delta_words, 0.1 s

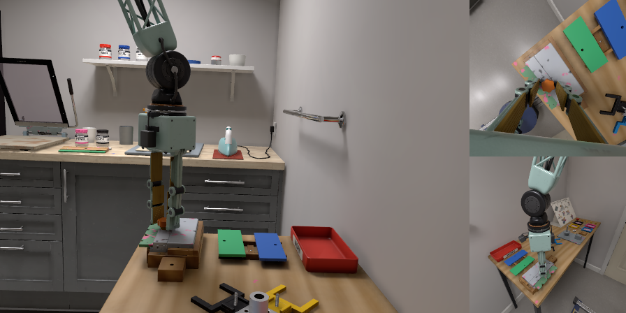R -154 283 864, 0 100 0, 73 0 -68, 48. Base. Camera 368, 1 15 99, 100 -4 0

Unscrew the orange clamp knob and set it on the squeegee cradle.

R right 0 cw 8 close 23 B500500500
